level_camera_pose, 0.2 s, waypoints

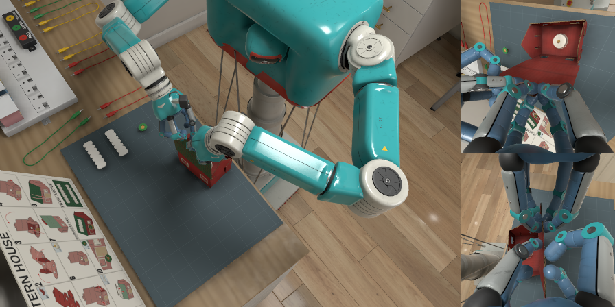R -65 805 468, 50 71 -49, -86 49 -16, 6, tips 0 0 124, 19 0 91, 0 19 91, -19 0 91. L -43 808 439, -34 88 33, 94 33 8, 0, tips 0 7 122, 7 0 123, 0 -6 123, -6 0 123. Base. Camera 1017, 3 88 47, 100 -4 0
R484701367550571451414549484006t500500500i500500500m500500500r500500500 L489702360466588533594533508000t500500500i500500500m500500500r500500500 B500500500

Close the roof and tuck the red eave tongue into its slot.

R485697370551571451415550484004t500501499 L489702360466589532594533508000t499489493i481499487m499524482r523499484 B501500500
